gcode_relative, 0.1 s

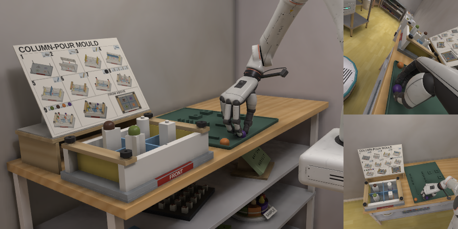R 512 -150 33, 0 0 -100, 27 96 0, 21, tips 21 44 177, 34 86 178, 9 86 178, -14 57 92, -30 56 83. Base. Camera -125 1073 426, 60 -77 -23, -79 -61 -4

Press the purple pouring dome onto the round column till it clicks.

G91 G1 X0.5 Y0.3 Z2.3 A0.0 B0.0 C0.0 S4.9
M100 (thumb) 0.3 0.9 -0.7
M100 (middle) 0.1 -1.4 -1.4
M100 (ring) 0.6 0.0 -1.8
M100 (little) 0.4 0.4 -1.7
